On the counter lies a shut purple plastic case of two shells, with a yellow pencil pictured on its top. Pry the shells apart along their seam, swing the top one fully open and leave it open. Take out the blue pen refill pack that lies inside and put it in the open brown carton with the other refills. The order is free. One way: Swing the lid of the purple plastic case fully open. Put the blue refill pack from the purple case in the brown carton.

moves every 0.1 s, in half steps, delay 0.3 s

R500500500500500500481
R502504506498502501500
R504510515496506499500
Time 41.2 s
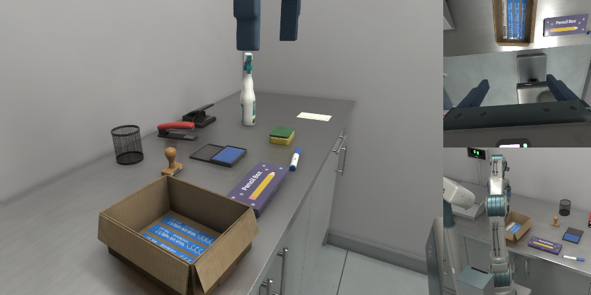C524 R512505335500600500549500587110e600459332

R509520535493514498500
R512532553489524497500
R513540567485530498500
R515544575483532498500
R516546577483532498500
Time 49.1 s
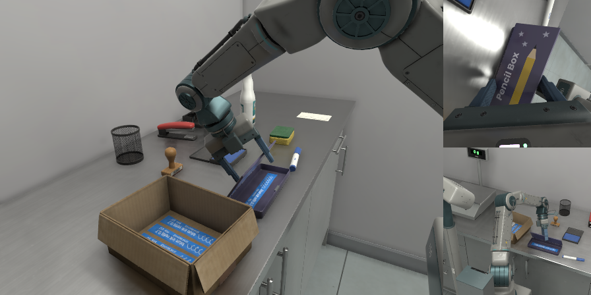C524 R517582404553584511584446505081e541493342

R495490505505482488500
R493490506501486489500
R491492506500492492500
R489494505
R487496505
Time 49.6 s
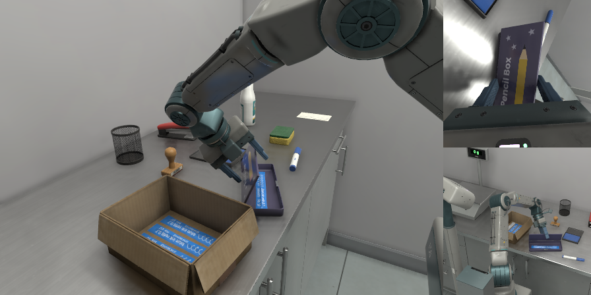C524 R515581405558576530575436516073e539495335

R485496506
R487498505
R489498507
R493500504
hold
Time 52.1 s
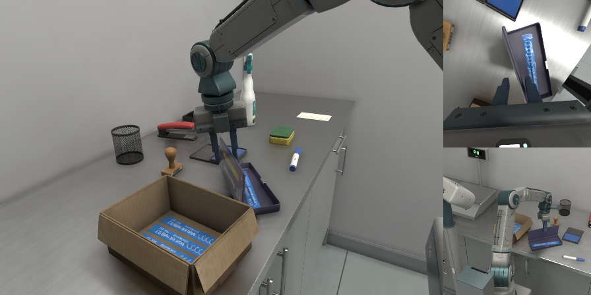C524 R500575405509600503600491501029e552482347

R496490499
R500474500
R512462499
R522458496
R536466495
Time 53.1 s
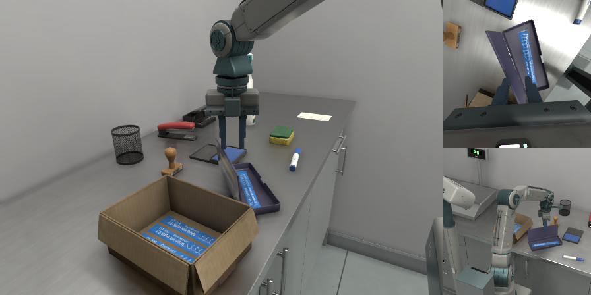C524 R505566404500600500600500497029e562475347

R536500495
R522500498
R510500499
hold
hold
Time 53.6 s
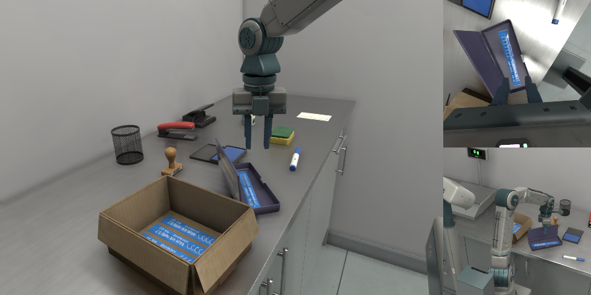C524 R518566402500600500600500497029e572468345

hold
R488500501501496498494
R475498500501492496500
R454496499500484494500
R440494499500478492500
R436498500500476492500
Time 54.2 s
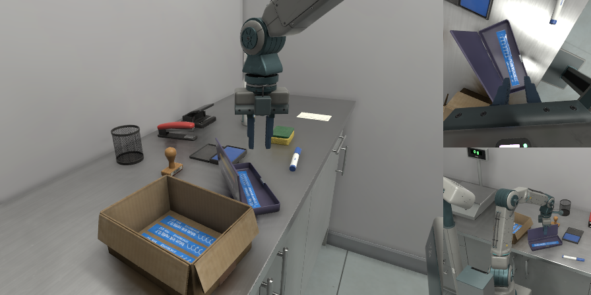C524 R519566402500600500600500498023e572468344

R440506499500478494500
R453520502500482494500
R467534500501486496500
R482544501501492498500e469524500
R496546501
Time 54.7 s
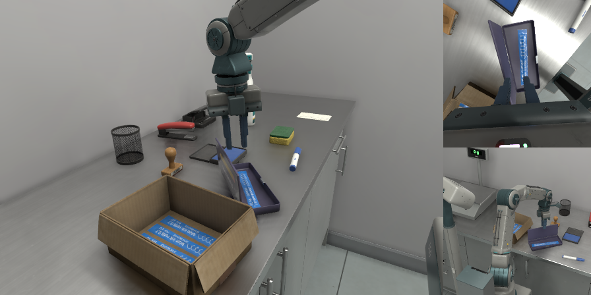C524 R505566402507600501599493515023e562475346

R502536501
R502524501
R502512499
hold
hold
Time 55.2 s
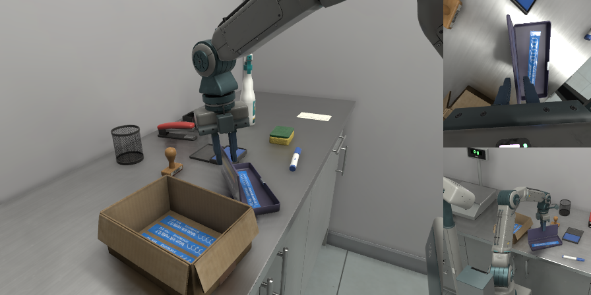C524 R500576402509600502597491522023e555480347

hold
R500500500500500500493
hold
R500500500500500500494
hold
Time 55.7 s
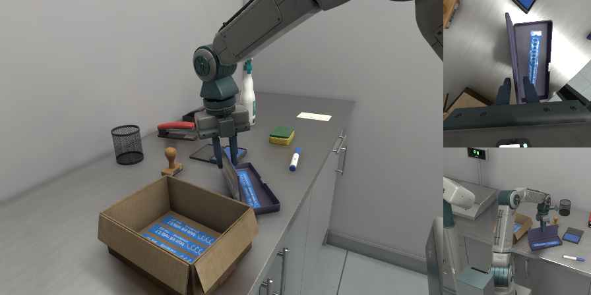C524 R501577402509600502597491522023e554480347

R501498502500500500497
hold
R500500500500500500497
hold
hold
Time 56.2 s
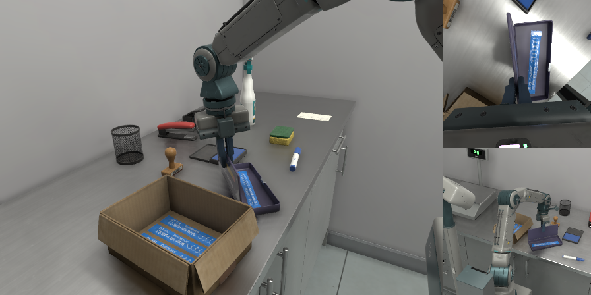C524 R501577402509600502597491522005e554481347

R500500500500500500504
hold
R501500502501504498500
R499500502500508494500
R497502505501514489500
R498502507503520487500
R500504508502526483500
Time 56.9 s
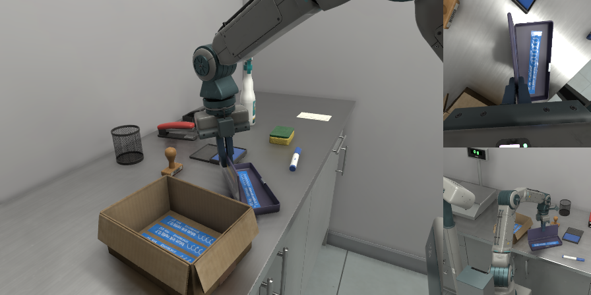C524 R501577402509600502597490521005e554481347

R499504511501528481500
R499504513501530479500
R500504515499530480500
R502506516497530480500
R504506515497530480500
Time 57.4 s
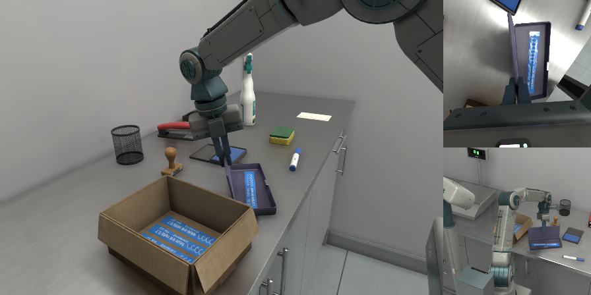C524 R500577404522598501597478503005e547487348

R504506515495530481500
R505506517495528481500
R506506517494528483500
R508506514494526485500
R507504513495520487500
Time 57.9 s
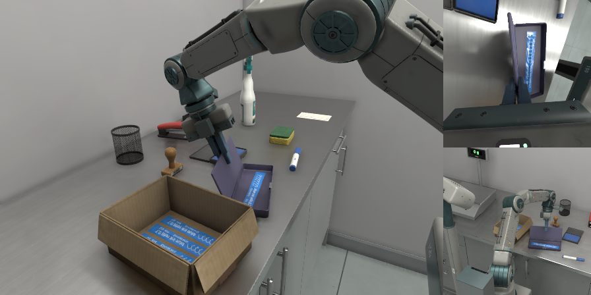C524 R500578407539592491589460479005e539499354

R504504509496514491500
hold
R501502502500504500500
hold
hold
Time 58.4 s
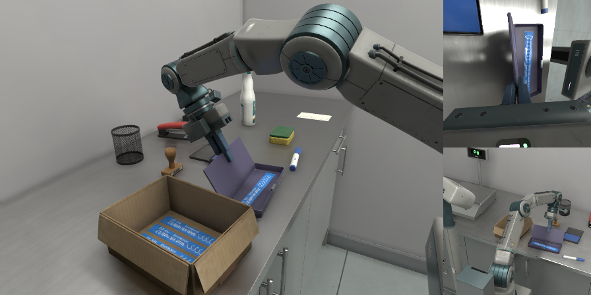C524 R502579411547585478577448464005e535510363

hold
R500502500500500500526
hold
hold
hold
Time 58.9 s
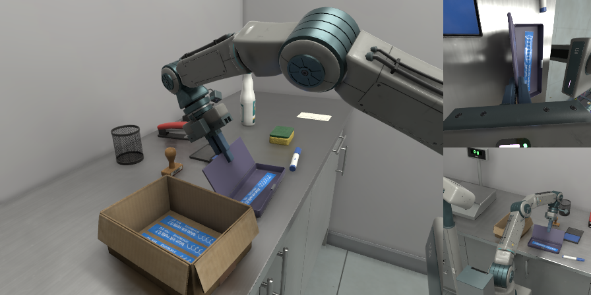C524 R502579411547585477577448463005e535510364

R499492502
R493484504501500502500
R489468505503500505500
R487452505507502511500
R492442500508504516500
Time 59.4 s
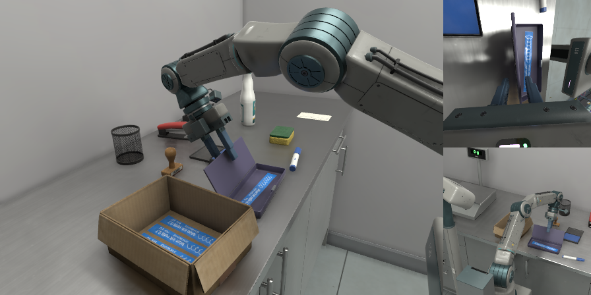C524 R501579411547585477577448463031e535510364

R504444493512504522500
R520456482515506525500
R537472474516506529500
R548490469516506531500
R555504465517506533500e580404428
